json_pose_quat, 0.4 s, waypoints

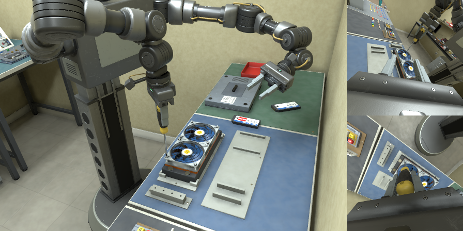R 446 -111 223, 0 -1 -100, -91 41 -1, 33. L 594 191 236, -24 -93 -27, -95 16 28, 46. Base. Camera 1023 -608 717, -61 58 -54, 72 69 -7
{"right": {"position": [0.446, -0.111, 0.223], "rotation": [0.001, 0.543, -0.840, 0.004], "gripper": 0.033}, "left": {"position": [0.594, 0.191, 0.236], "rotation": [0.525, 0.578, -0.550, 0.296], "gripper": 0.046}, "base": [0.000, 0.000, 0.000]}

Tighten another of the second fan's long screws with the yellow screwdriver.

{"right": {"position": [0.447, -0.111, 0.230], "rotation": [0.001, 0.572, -0.820, 0.004], "gripper": 0.000}, "left": {"position": [0.595, 0.191, 0.236]}}
